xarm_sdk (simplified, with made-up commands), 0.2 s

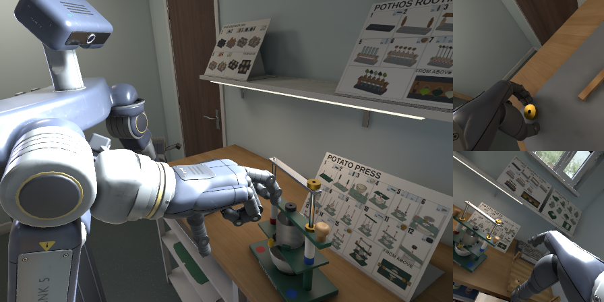R 380 -349 440, 36 24 -90, 84 34 43, 96, tips 15 -12 123, 24 105 124, 7 106 126, -10 40 66, -21 39 60. L 65 725 25, 0 1 -100, 26 -96 -1, 43, tips 15 -18 125, 23 -76 126, 7 -76 125, -10 -40 66, -21 -40 59. Base. Camera 358 -678 675, 3 93 -37, 100 -6 -6
right.set_servo_cartesian([380.3, -348.6, 439.9, 154.5, -4.5, 114.4])
right.set_gripper_position(850)
right.move_thumb(14.8, -11.9, 123.0)
right.move_index(23.8, 105.3, 124.5)
right.move_middle(6.5, 106.4, 125.6)
right.move_ring(-9.8, 40.2, 65.9)
right.move_little(-21.1, 38.7, 59.8)
left.set_servo_cartesian([65.1, 724.9, 25.4, -179.6, -0.2, 15.2])
left.set_gripper_position(382)
left.move_thumb(15.2, -18.0, 124.7)
left.move_index(23.4, -76.0, 125.5)
left.move_middle(6.6, -76.3, 125.2)
left.move_ring(-9.8, -40.4, 65.8)
left.move_little(-21.3, -39.5, 59.5)
base.move(0.0, 0.0, 0.0)

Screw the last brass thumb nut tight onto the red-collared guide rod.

right.set_servo_cartesian([380.1, -348.4, 440.0, 154.5, -4.5, 114.4])
right.set_gripper_position(849)
right.move_thumb(14.9, -12.0, 123.0)
right.move_index(23.8, 105.5, 124.4)
right.move_middle(6.5, 106.6, 125.6)
right.move_ring(-9.9, 40.3, 65.1)
right.move_little(-21.3, 39.1, 59.5)
left.set_servo_cartesian([64.9, 724.9, 25.5, -179.6, -0.2, 15.3])
left.set_gripper_position(221)
left.move_thumb(15.2, -30.0, 124.7)
left.move_index(23.4, -64.0, 125.5)
left.move_middle(6.6, -64.3, 125.2)
left.move_ring(-9.8, -40.5, 65.6)
left.move_little(-21.1, -39.5, 59.5)
